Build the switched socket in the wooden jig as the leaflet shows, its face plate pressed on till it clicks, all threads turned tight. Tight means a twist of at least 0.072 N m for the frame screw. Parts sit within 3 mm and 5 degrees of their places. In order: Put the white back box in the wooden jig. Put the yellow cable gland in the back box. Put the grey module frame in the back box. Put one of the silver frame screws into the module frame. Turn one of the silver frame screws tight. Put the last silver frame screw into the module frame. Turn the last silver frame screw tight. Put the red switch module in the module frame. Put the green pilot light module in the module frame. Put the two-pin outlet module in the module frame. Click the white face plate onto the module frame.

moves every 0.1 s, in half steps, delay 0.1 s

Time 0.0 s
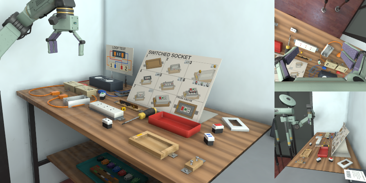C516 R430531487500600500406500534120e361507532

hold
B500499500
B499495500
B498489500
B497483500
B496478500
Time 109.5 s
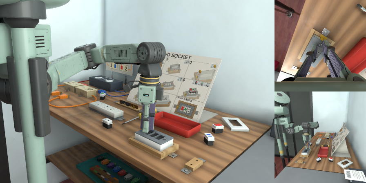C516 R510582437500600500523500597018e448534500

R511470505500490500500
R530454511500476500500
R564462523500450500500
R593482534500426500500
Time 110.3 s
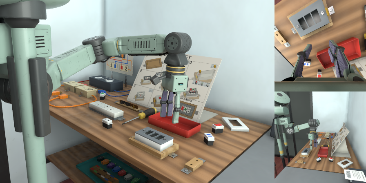C516 R534574446499600500456500590054e460525494

R596500537503408497500
R596502535500410498500
R600502536500408498500
R602502537502410499500
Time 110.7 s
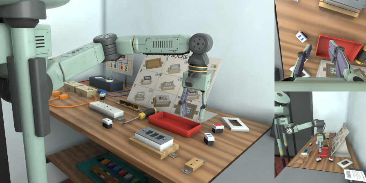C516 R557574454499600499406499535054e475523483

R598506536503418497500
R593514534503428497500
R570524527503450497500
R544526514502470499500
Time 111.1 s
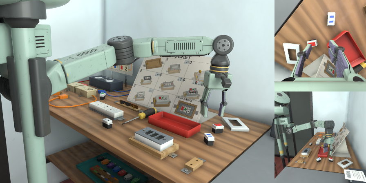C516 R575575461499600499401499485054e487524473

R519518507502486499500
hold
R500502502500500498500
hold
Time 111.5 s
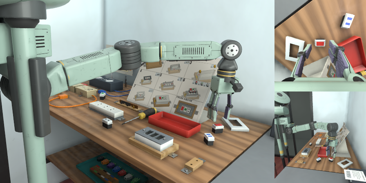C516 R580579463499600500404499471054e491527469

hold
hold
hold
R502518499
R503534497500502498500
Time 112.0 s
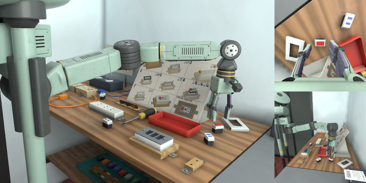C516 R581579463500600500404500471054e491527469

R501538496
R500528498
R500516500
R500506500
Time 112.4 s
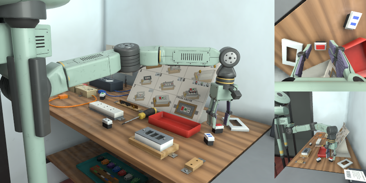C516 R581586462501600500404501472054e491530470

hold
R500500500500500500477
hold
R500500500
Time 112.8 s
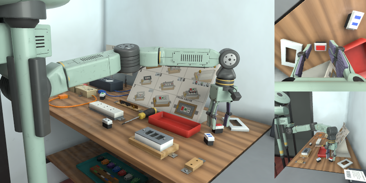C516 R581587462501600500404501472053e491530471

hold
hold
hold
hold
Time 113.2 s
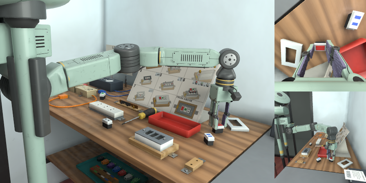C516 R581587462501600500404501472036e491530471

R500500500500500500494
hold
hold
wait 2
R498472500500498500500
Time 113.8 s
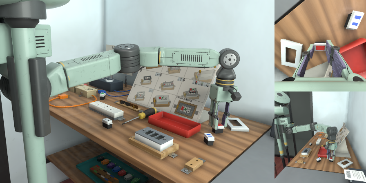C516 R581587462501600500404501472035e491530471

R491442496500496500500
R468422486500490500500
R442422476500484502500
R416440466500478502500
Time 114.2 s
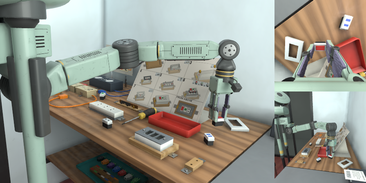C516 R578577461501600501405501469035e488525472

R395466457500476502500
R384486452498474501500
R382496451497474503500
R382502451497474503500e429486541
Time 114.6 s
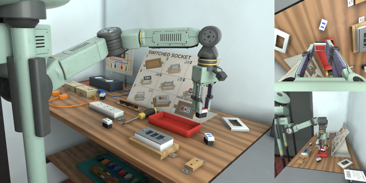C516 R557568452502600501412502453035e472516483

R384502450497474503500e435506540
R384500450497474503500e436504534
R386502452500476502500e439490525
R393508456500480502500e444492520
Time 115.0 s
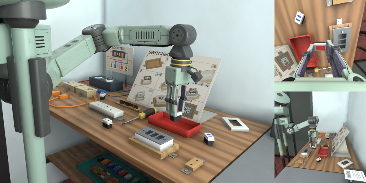C516 R533568442501600500422501437035e457514491

R408514462497484503500e464522522
R440528476497488503500e483538521
R472538487e497530512
R489528493500498502500
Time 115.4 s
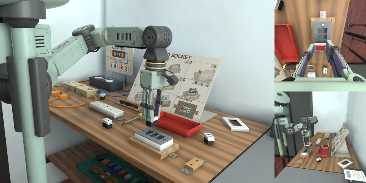C516 R514571434501600500431501428035e448517496

hold
hold
hold
hold
hold
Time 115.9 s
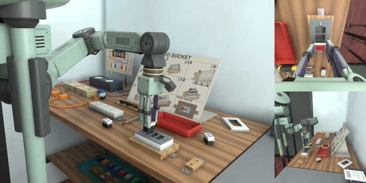C516 R513574434500600500431500427035e448518496

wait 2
R500502500
R500506502
R500508502
R500508500
R500508498
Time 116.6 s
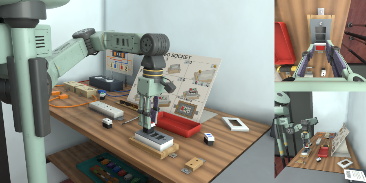C516 R513576434500600500431500427035e448519497

R500510498
R500512500
R500512500
R500512500
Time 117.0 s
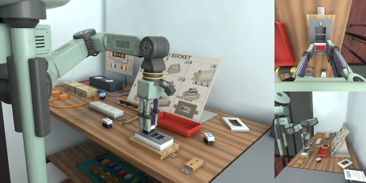C516 R513578434500600500431500428035e448520497

R500512500
R500512500
R500510500
R500508500
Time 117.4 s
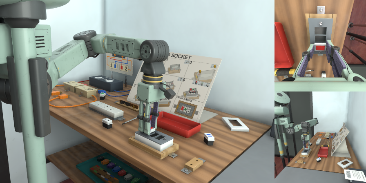C516 R513581434500600500431500427035e449521497

hold
hold
R500502500500502500510
hold
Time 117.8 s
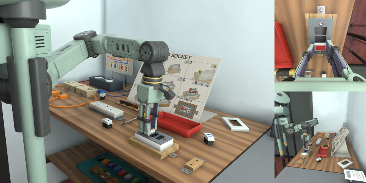C516 R513581434500600500431500428035e449521497

hold
hold
R500492502
R496470507500498500500
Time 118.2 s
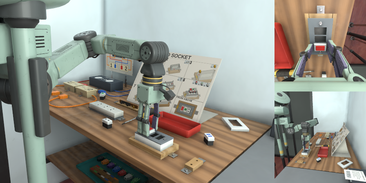C516 R513581434500600500431500428045e448521497

R489456522500496500500
R474466556500494500500
R461486587498490500509
R452498606500486500500
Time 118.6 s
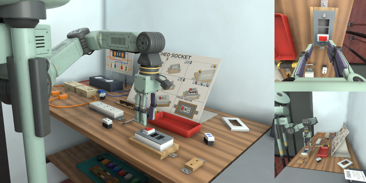C516 R509574442500600500433500426045e442519498

R452500608500484500500
R451500612500484502500
R449502611500484502500
R449502611502482500500
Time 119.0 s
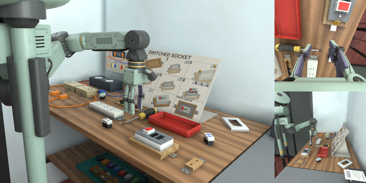C516 R498574465500600499442499419054e419524502

R449500609502480500500e419522493
R451500612502480500500
R451500610502482500500
R451500610501482502500e445486481
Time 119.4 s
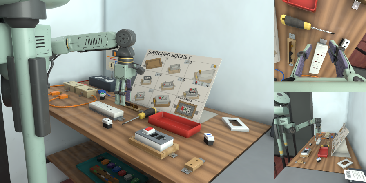C516 R488574489501600499454500411054e401529501

R449500611501480502500e448472477
R450498614502480500500e457484482
R450500614502480500500e470500489
R449502611502482500500e478502491
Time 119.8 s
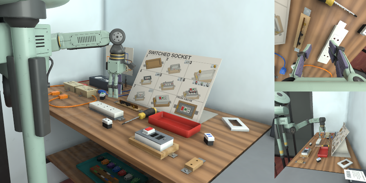C516 R477574512500600499467499406054e390526497

R449500611502482500500e485504494
R451498612502484500500
R453502610502484500500
R459508595502488500500
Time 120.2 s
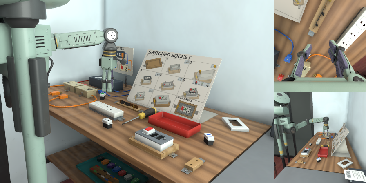C516 R466574536500600499479499402054e386527496

R464514582502490500500
R476522556502492500500
R488524534
R496514516
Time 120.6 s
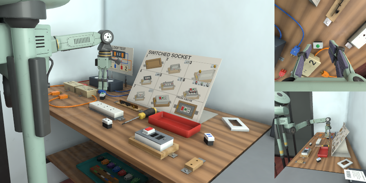C516 R459578552500600499486499401054e388529497

R501504504
hold
hold
hold
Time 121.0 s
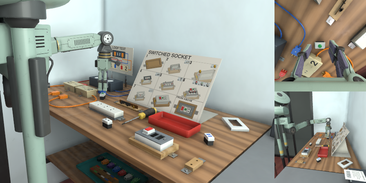C516 R459579553500600500486500401054e388530497

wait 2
R500518500
R502536500
R502538500
R502530500
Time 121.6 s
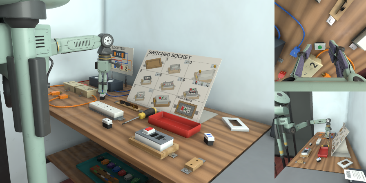C516 R459582553500600500486500401054e388532498

R500516500502500500500
R500506500
hold
R500500500500500500477
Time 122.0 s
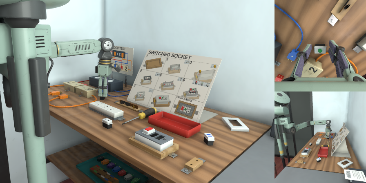C516 R459587553500600501486500401054e388534498

hold
hold
hold
hold
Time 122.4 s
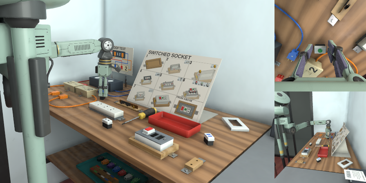C516 R459587553500600501486500401043e388534498

hold
hold
R500500500500500500494
hold
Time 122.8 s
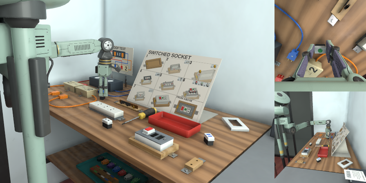C516 R459587553500600501486500401035e388534498

hold
hold
hold
R500470498500502500500
R504440493
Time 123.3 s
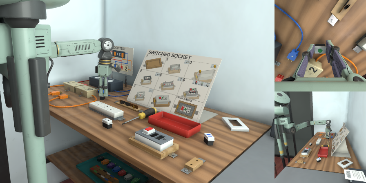C516 R459585553500600500486500401035e388533498

R512414474500506500500
R524412452500510500500
R536428424500514500500
R548450402498514500500
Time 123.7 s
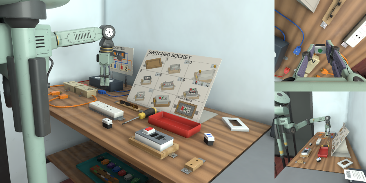C516 R462569546500600501481501402035e388526496

R553474389498514500500
R554492385498516500500
R554500383498518500500
R557500382496518499500
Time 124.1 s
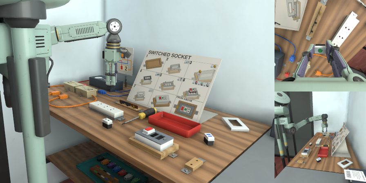C516 R475564519500600502468502405035e389520495

R556500384496516499500
R556502384498516500500
R556502384498518501500
R557500380498518500500
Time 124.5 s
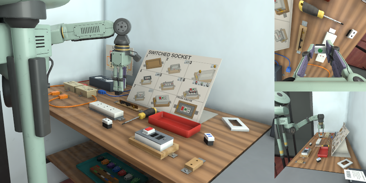C516 R487564494500600501456501410035e398517497

R557500382498518500500
R556502386498518500500
R556502384498518500500
R557500382498516500500
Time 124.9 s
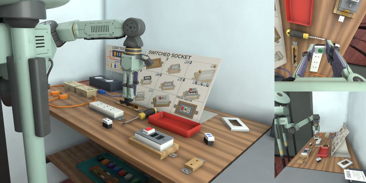C516 R497564472500600501446501416035e409514498

R556500384498516500500e605498500
R556500386498516500500e615518501
R557502382498514500500e620510487
R556504386498512500500
